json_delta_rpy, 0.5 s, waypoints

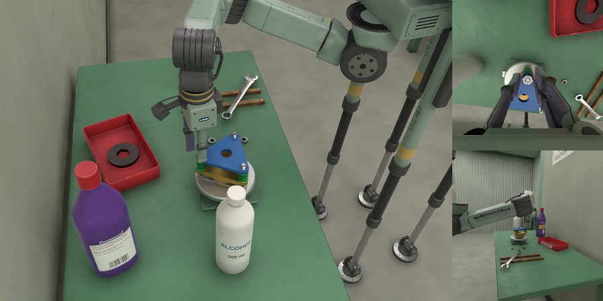R 694 152 145, 0 0 -100, 3 -100 0, 27. Base. Camera 847 765 816, -22 -64 -73, -95 31 2

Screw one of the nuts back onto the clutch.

{"arm": {"position": {"x": -3.0, "y": 4.8, "z": -1.6}, "rotation": {"roll": -0.1, "pitch": 0.1, "yaw": 61.7}}}
